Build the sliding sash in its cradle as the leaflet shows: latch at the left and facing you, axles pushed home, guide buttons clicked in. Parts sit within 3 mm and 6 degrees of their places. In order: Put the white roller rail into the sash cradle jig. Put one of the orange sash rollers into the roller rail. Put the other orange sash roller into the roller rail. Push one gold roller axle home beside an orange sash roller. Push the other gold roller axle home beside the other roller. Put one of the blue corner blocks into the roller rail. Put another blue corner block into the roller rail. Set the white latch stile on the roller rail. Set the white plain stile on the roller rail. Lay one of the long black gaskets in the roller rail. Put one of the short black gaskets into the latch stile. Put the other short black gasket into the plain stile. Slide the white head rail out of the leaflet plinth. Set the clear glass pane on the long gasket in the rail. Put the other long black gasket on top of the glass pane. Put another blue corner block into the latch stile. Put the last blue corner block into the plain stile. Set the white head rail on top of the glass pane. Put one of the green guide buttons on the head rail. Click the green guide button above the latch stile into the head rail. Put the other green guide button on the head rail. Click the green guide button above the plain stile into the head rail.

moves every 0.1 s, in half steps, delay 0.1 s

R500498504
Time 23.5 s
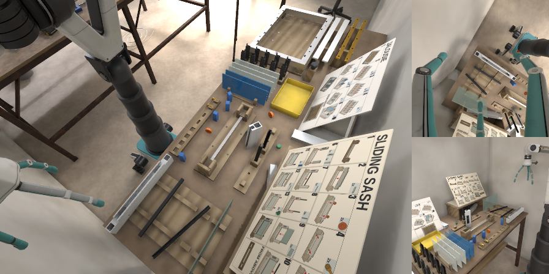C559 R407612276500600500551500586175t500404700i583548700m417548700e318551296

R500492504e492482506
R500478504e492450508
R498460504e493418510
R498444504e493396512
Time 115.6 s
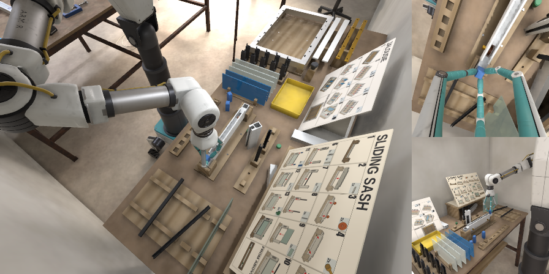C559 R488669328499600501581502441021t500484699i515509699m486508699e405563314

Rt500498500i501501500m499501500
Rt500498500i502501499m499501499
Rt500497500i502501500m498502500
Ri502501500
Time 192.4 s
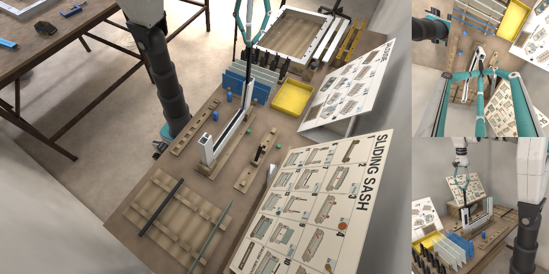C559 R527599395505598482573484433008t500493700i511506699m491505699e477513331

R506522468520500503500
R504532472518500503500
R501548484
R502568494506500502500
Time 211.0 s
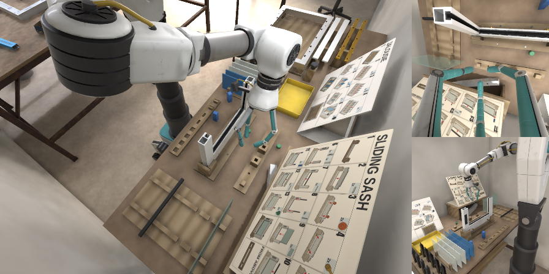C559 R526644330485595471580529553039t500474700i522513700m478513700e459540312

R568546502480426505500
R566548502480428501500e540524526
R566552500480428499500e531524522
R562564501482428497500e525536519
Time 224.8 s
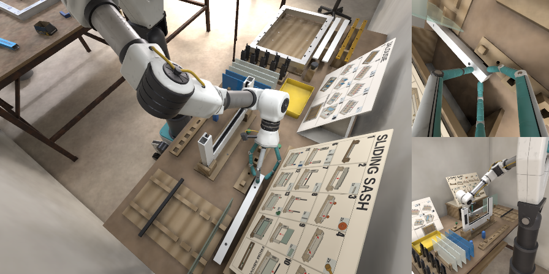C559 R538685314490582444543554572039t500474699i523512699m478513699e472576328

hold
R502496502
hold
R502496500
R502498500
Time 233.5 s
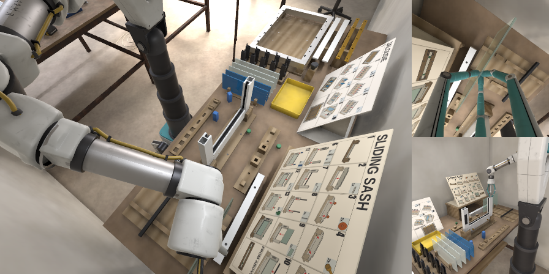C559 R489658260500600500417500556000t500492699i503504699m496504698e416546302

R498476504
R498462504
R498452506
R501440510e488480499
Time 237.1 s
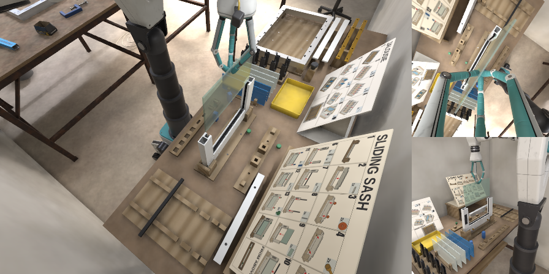C559 R510596363495600493417500556000t500492699i503504699m496504698e442511311

hold
hold
hold
hold
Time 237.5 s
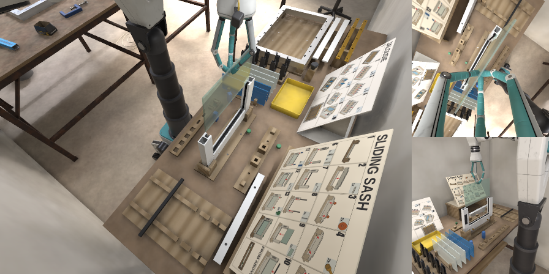C559 R510596363496600493417500556000t500492699i503504699m496504698e442512311

R498496502
R498498502498498500500
R498500500
Rt500521492i474484485
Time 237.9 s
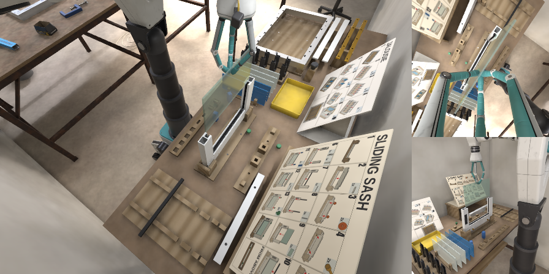C559 R510597362496600493417500556000t500492699i503504699m496504698e442512311

R498498502
hold
Ri476484485
hold
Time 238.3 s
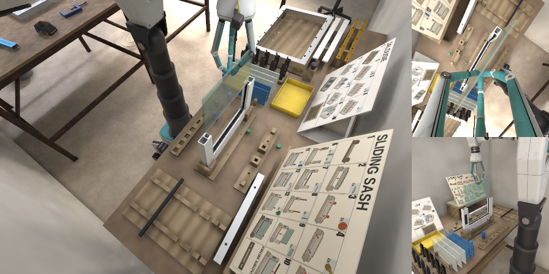C559 R510597362495600493417500555000t500492699i503504699m495504698e442512311

hold
Ri476484486
hold
hold
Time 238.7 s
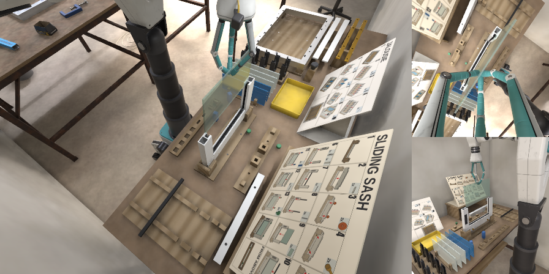C559 R510597362495600493417500555000t500492699i503504699m496504698e442512311

R500496504500498500500
R502498504
R502500504
R502502504
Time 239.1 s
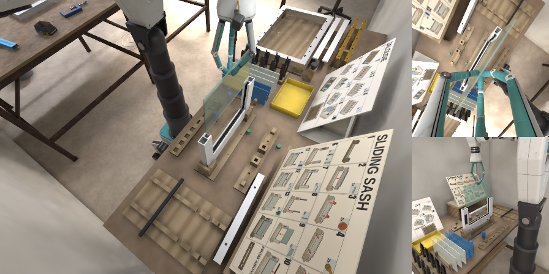C559 R510598362495600493416500554000t500492699i503504699m496504698e442512311

R500504504
R500502506
R500500508
R502500508
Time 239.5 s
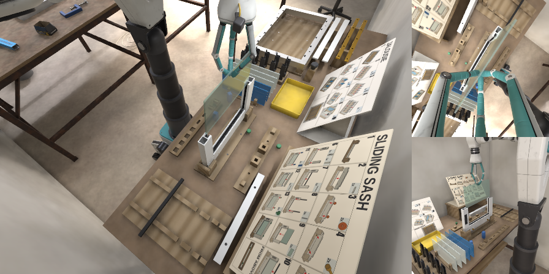C559 R510599362495600493416500555000t500492699i503504699m496504698e443513311

R503504510
R503508510
R502510508
R500508506
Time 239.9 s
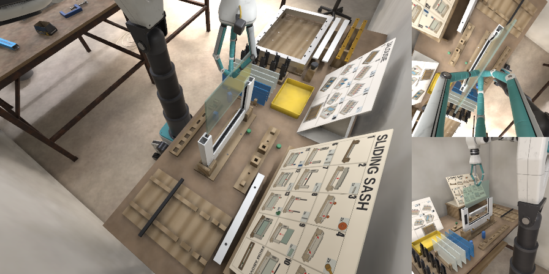C559 R511601363495600493416500554000t500492699i503504699m496504698e444514311

R500506504
R498504504
R498504504
R498504504e496502498
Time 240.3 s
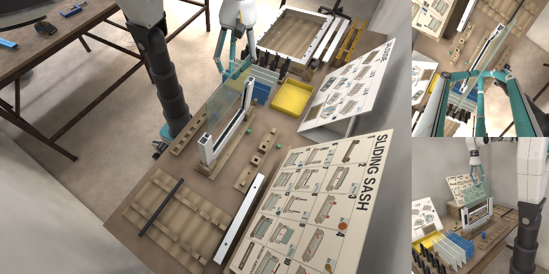C559 R511603363495600493416500554000t500492699i503504699m496504698e445515311

Re494500498
hold
Ri475484485
hold
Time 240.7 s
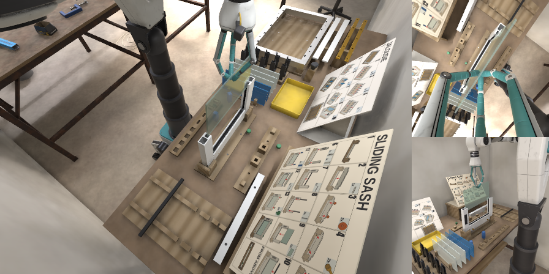C559 R511604363495600493416500554000t500492699i503504699m496504698e445515311

hold
R496506498504500498500
R492518494506500496500i476484486
R487528491510500493500t500520492
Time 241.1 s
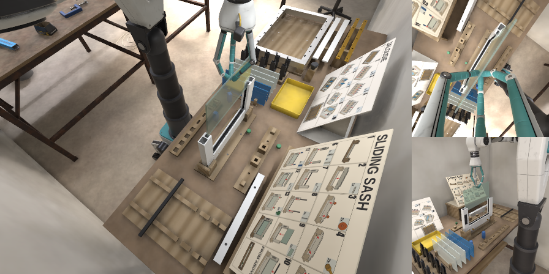C559 R511605363496600494416500555000t500492699i503504699m495504698e445515311

R487532491510500493500
R492542494
R494554498504500496500e485532489
R498568502
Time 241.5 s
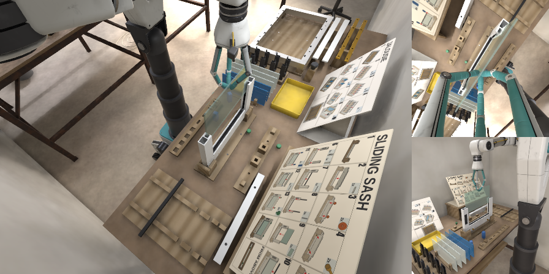C559 R509613361499600499416500555000t500492699i503504699m495504698e439522307

R498576502
R498580504
R500580504
R500570504
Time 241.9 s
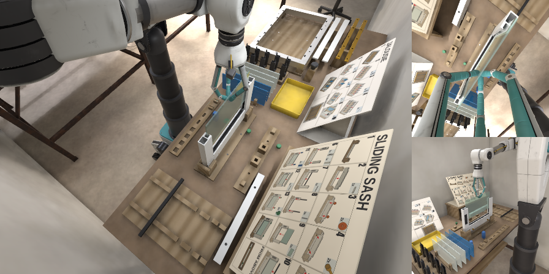C559 R509626361500600500416500555000t500492699i503504699m496504698e440528307

R498556504
R498540504
R498526504e504514502
R500520504e498508498
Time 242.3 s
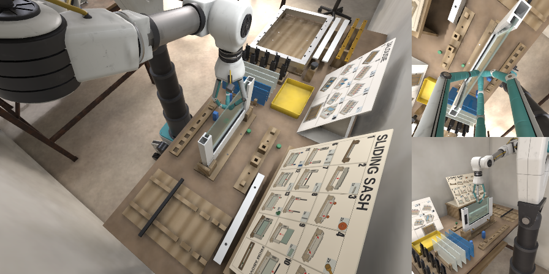C559 R509636361500600500416500554000t500492699i503504699m496504698e442534306

R500516504e502508502
hold
R498500502
hold
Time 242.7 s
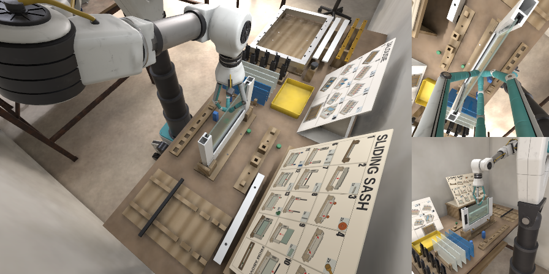C559 R509639361500600499416500554000t500492699i503504699m496504698e443536306

hold
R498500502t500510497i487492494m513492495
Rt500500501i500500501m501500500
Rt500499500i501500500m499500500
Rt500499500i501501500m499501500
Rt500499499i502501499m499501499
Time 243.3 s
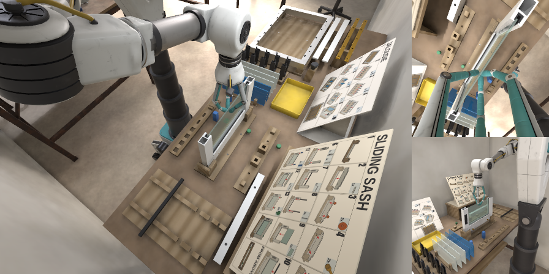C559 R509639361500600500416501554004t500490700i505505700m494505699e443536306

Rt500498499m498501499
Rt500493499i509503499m494502500
R498498504t500494500i509503500m494502501
Rt500497501i507502501m495502502
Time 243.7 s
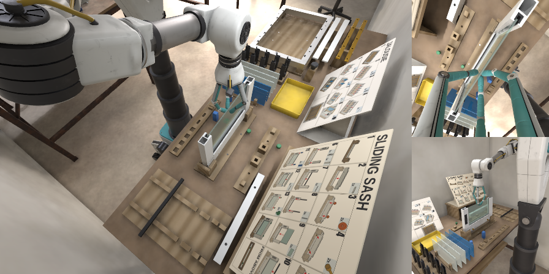C559 R509639361500600500416500554010t500486699i508506699m492506698e443536306

Rm497501501
hold
hold
R500476504t500498500i502501500m497502500
R498454502t500496500i503502500m496502500
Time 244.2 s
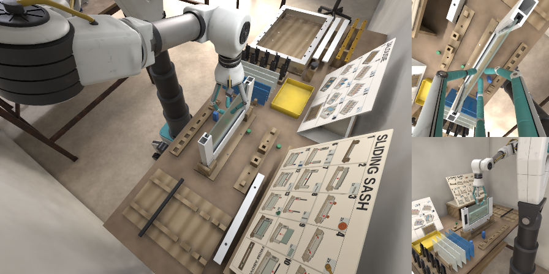C559 R509639361500600500416500554020t500483700i515508700m486508699e443536306

R489428491
R475420477m498501500
R451436451500502502500
R430462428e379492479
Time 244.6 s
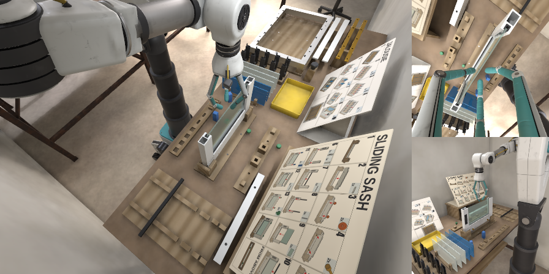C559 R506627357500600500416501555028t500479700i518510700m482510699e434530305

R415484413e361510482
R409494407e349518488
R407498407e350528498
R407498407498502500500e348532508
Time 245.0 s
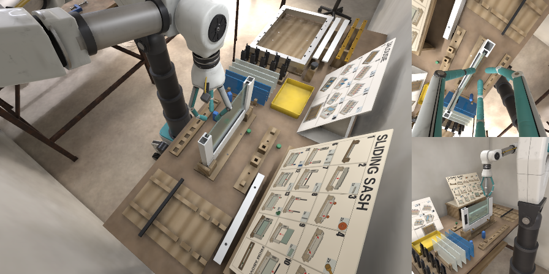C559 R493625343500600500417500555028t500479700i518510700m482510699e417531302

R409498407
R409498405
R411498405500502502500
R411498405
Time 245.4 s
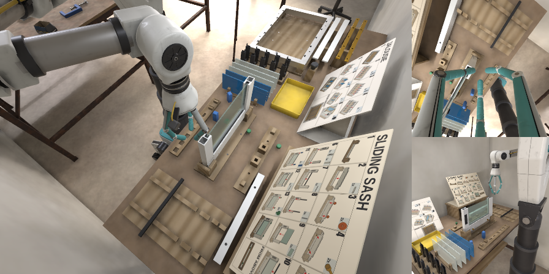C559 R477625326501600500417500556028t500479700i518510700m482510699e391537305

R411502407
R411510411
R413522413
R417536418498502500500e426534544
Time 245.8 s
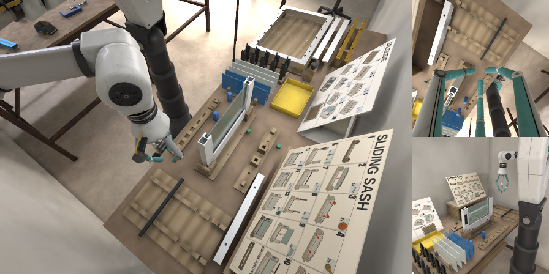C559 R459627308500600501417500556028t500479700i518510700m482510699e368545314

R426554424e442530537
R436570433e460526528
R449584449e479512515
R460594460e492498504
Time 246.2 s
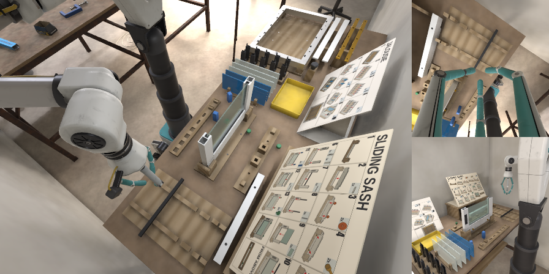C559 R449637296500600501418500557028t500479700i518510700m482510699e361549318

R472602473
R481606483498502500500
R490606493
R494606498
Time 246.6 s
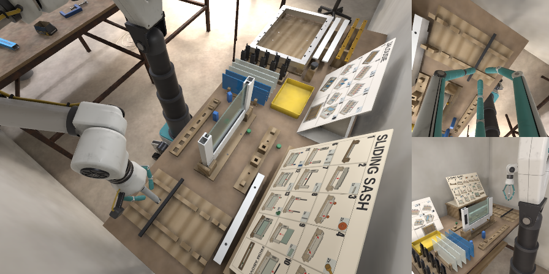C559 R444655291500600501418499558028t500479700i518510700m482510699e362548317

R498604502
R498602504
R498588504
R498568504
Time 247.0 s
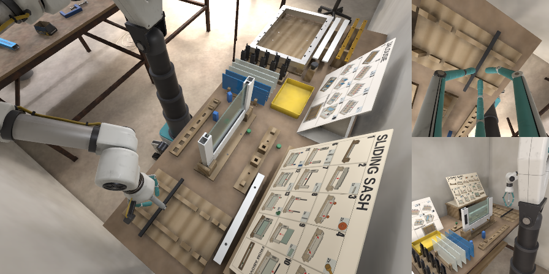C559 R444673291499600500418499558028t500479700i518510700m482510699e370548313

R500538504
R498516504
hold
hold
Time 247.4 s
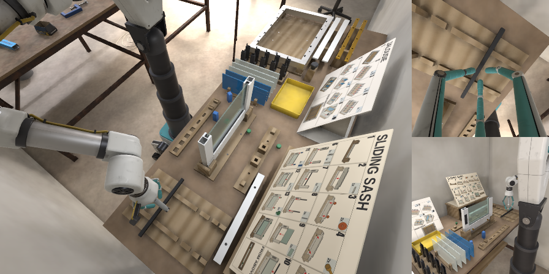C559 R444680291500600500418500558028t500479700i518510700m482510699e375549310

hold
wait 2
R500516504500498500500
R500536504
R498550504e532520490
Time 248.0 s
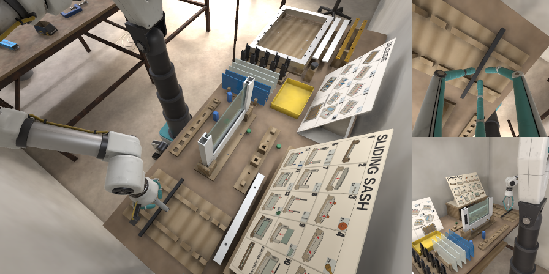C559 R443683291500600500418500557028t500479700i518510700m482510699e377550310

R500548504
R498534504
hold
hold
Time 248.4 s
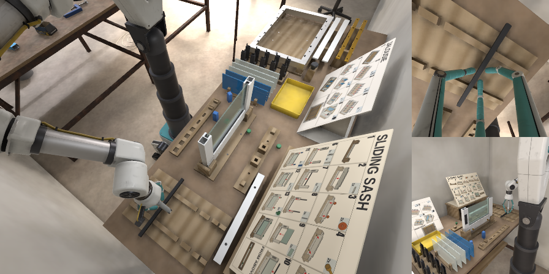C559 R443690291500600500418499557028t500479700i518510700m482510699e380552309

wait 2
Rt500505500i495497500m504498500
hold
Rt500505500i495497500m504498500
Rt500505500i495497499m504498500
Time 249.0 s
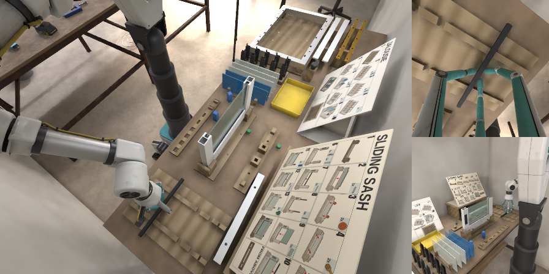C559 R444690291500600500418500557020t500484700i514508700m485508699e380552308

Rt500501500i494497499m504498500
Rm504497500
Rt500504499i497497499m503498499
Rt500509497i495496497m505496497
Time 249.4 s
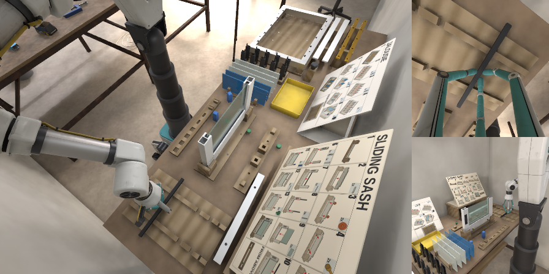C559 R444690291500600500418500557015t500484700i510507700m488507700e380552308

hold
Rt500509498i495495498m505495498
Rt500507498i494495498m505496498
Ri494494498
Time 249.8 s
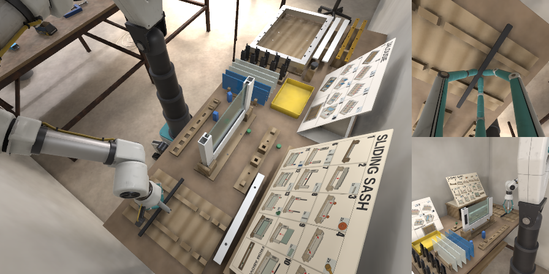C559 R444690291500600500418500557013t500486700i509507699m489507699e380552308

hold
hold
R500474504
R500446504
R500414502
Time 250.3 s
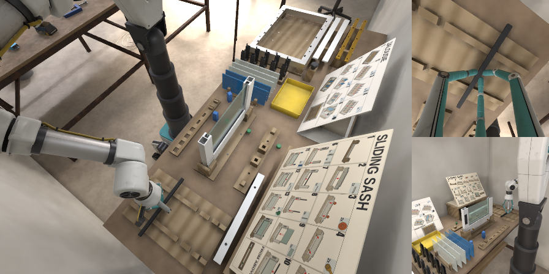C559 R444689291500600500418500557012t500486700i508507699m490507699e380552309

R498394504
R498382504
R502376506
R507376510
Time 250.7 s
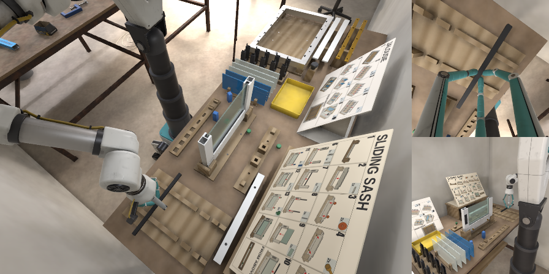C559 R444673291500600500418500557012t500486700i508507699m490507699e370548313

R511376515
R522380527
R530384536
R545394552
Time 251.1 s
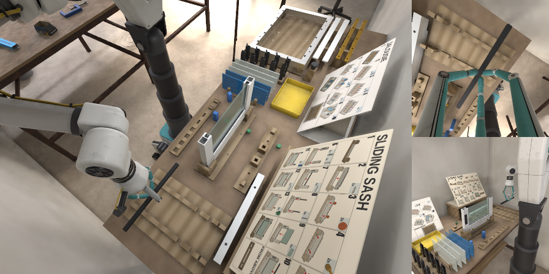C559 R445652293500600500418500557012t500486700i508507699m490507699e363546317

R556404563500500502500
R568420576
R577434584498500502500
R583452594
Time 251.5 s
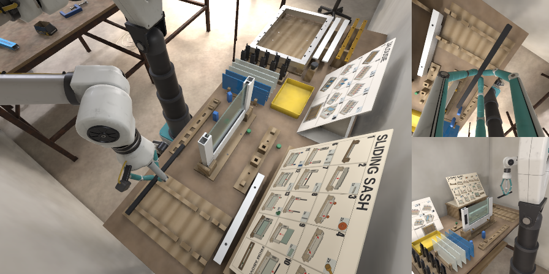C559 R454635302500600499418500557012t500486700i508507699m490507699e365545315

R586464597
R588474601500498502500
R590480601
R592484603
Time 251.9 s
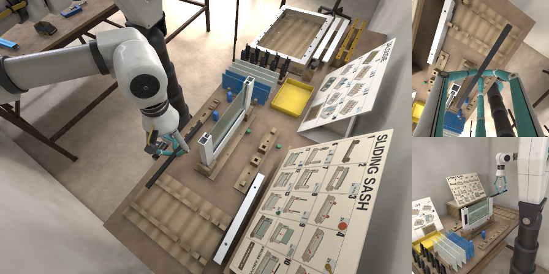C559 R469629318499600498418500557012t500486700i508507699m490507699e380545308

R590484601498500500500
R590484601
R590484603
R590484603
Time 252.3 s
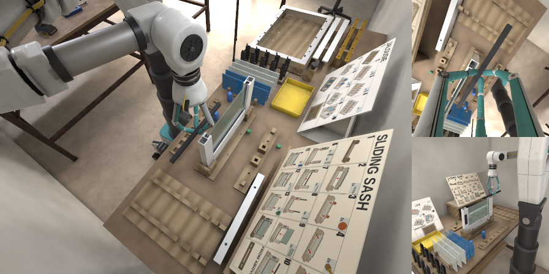C559 R487626337498600497418500557012t500486700i508507699m490507699e408546302

R590484603500498500500i495493498m504495499
R588488599
R583498594
R562520571500500500500
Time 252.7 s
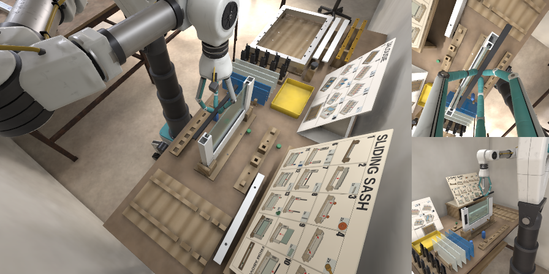C559 R500624352498600497417500556012t500486700i509507699m490507699e427547303

R535540544e559462513
R511536519
R502518506
hold
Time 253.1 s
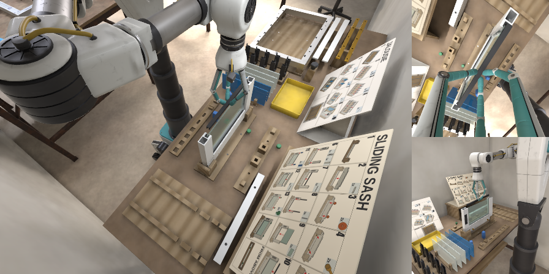C559 R509629361497600497417500556012t500486700i509507699m490507699e442542306

hold
hold
hold
hold
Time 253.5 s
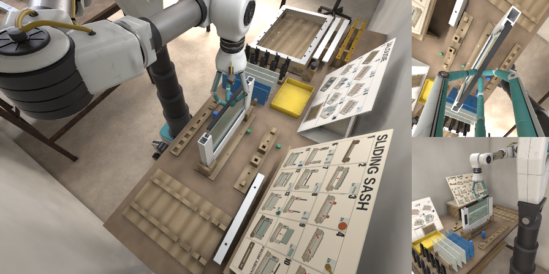C559 R509630361498600497417500556012t500486700i509507699m490507699e442542306

R498502502498500500500
R498506500
R498510500
R498510500
R498510502
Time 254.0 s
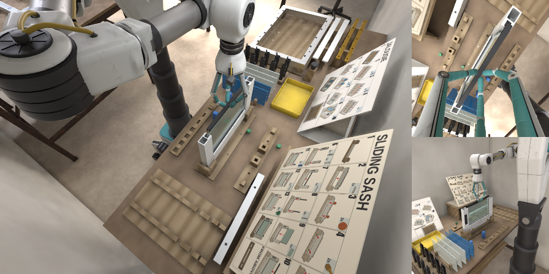C559 R509632361497600496417500556012t500486700i509507699m490507699e442543306

R500508504498500500500
R502506506
R502504508
R502504508
